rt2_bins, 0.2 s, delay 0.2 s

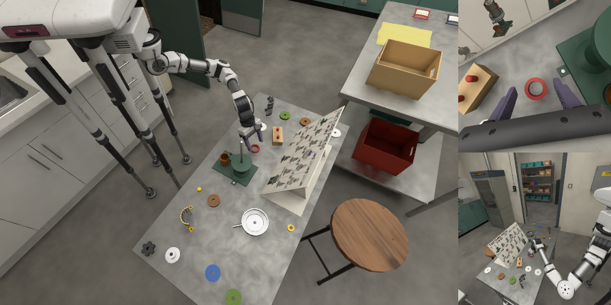R 687 -271 52, 28 -32 -91, -75 -66 1, 69. Base. Camera 589 -884 928, -3 54 -84, 100 -2 -5

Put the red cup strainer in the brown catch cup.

0 128 128 118 128 128 128 96 128 128 128
